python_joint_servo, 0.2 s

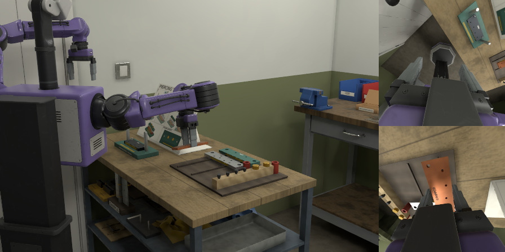R joints 134 74 40 112 -50 -111 -67, 423 -403 97, -13 -15 -98, 69 70 -20, 50. L joints 151 20 54 86 1 -110 83, 461 88 361, 0 0 -100, 0 -100 0, 94. Torso joints 751. Base. Camera -1212 -800 621, 94 23 -26, 23 -97 -1
right.servo_j([2.343, 1.299, 0.700, 1.952, -0.864, -1.933, -1.173])
right.gripper.move(0.050)
left.servo_j([2.633, 0.354, 0.942, 1.509, 0.013, -1.924, 1.449])
left.gripper.move(0.094)
torso.move(0.751)
base.move(0.000, 0.000, 0.000)

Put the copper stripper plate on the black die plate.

right.servo_j([2.396, 1.172, 0.773, 1.920, -0.679, -1.999, -1.282])
right.gripper.move(0.040)
left.servo_j([2.633, 0.357, 0.941, 1.511, 0.011, -1.923, 1.448])
